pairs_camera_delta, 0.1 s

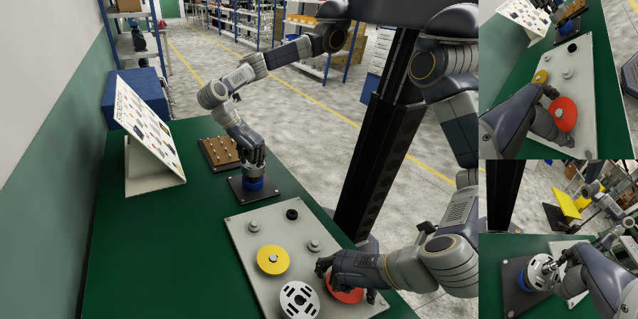R 37 8 772, 1 83 56, 91 22 -35, 20, tips 15 22 124, 15 72 126, 6 43 74, -9 40 65, -22 39 59. L 238 279 547, 1 82 58, 81 33 -49, 92, tips 15 7 125, 24 -100 126, 6 -100 125, -10 -40 66, -22 -39 60. Base. Camera 564, -1 -82 -58

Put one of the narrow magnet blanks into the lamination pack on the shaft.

R: position x=-1 y=-26 z=-14 rotation rx=-0.8 ry=+2.1 rz=+2.2 thumb thumb_x=+0 thumb_y=+1 thumb_z=+0 index index_x=+0 index_y=+0 index_z=+0 middle middle_x=+0 middle_y=+0 middle_z=+0 ring ring_x=+0 ring_y=+0 ring_z=+1 little little_x=+0 little_y=+0 little_z=+0 | L: position x=+0 y=+0 z=+0 grip=-1 thumb thumb_x=+0 thumb_y=+0 thumb_z=+0 index index_x=+0 index_y=+1 index_z=+0 middle middle_x=+0 middle_y=-1 middle_z=+0 ring ring_x=+0 ring_y=+0 ring_z=+0 little little_x=+1 little_y=+0 little_z=-1 | base forward=+0 left=+0 turn_left=+0.0
